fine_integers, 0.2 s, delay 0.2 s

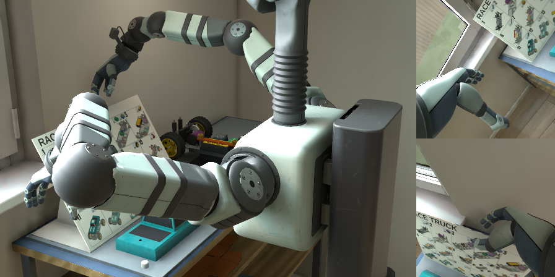R 651 -166 315, -22 63 -75, 93 -10 -35, 34, tips 12 16 104, 20 63 106, 5 63 105, -8 34 55. L 443 259 213, 0 1 -100, -98 17 1, 81, tips 13 16 99, 17 -95 101, 4 -96 102, -11 -96 99. Base. Camera -376 1082 772, 46 -82 -35, -87 -49 -1
65057,-16590,31509,-19099,-15158,-3104,3405,1215,1611,10438,1999,6271,10551,521,6281,10530,-802,3382,5520,44259,25895,21322,-20187,24055,127,8060,1296,1619,9945,1746,-9511,10082,359,-9587,10179,-1054,-9590,9881,0,0,0

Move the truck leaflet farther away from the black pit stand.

66246,-14949,29545,-19093,-14403,-3144,3422,1229,1626,10438,1996,6233,10548,517,6257,10528,-804,3381,5530,44230,25879,21340,-20189,24061,134,8060,1299,1639,9936,1757,-9553,10042,341,-9652,10130,-1046,-9610,9943,-5,11,-4
